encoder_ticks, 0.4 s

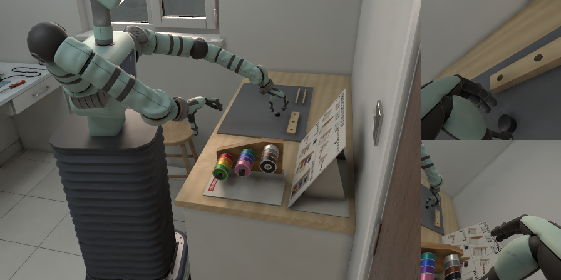R joints 9 138 -30 127 -113 -39 -121, 398 -303 339, 35 36 -87, 61 61 50, 81, tips 13 -10 103, 18 89 104, 3 90 105. L joints 64 49 -75 51 71 -44 59, 656 369 43, 0 -2 -100, -97 -26 0, 40, tips 13 -13 104, 18 -66 105, 3 -66 105. Torso joints 289. Base. Camera 517 -1325 875, -9 86 -51, 100 8 -5
2151,3616,1708,3492,767,1601,671,81,13,-10,103,18,89,104,3,90,105,2779,2603,1192,2632,2861,1550,2725,40,13,-13,104,18,-66,105,3,-66,105,289,0,0,2048

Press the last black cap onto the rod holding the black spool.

2151,3616,1708,3492,767,1600,671,81,13,-10,103,18,89,104,3,90,105,2765,2572,1193,2584,2851,1581,2702,27,13,-19,104,18,-58,105,3,-58,105,289,0,0,2048
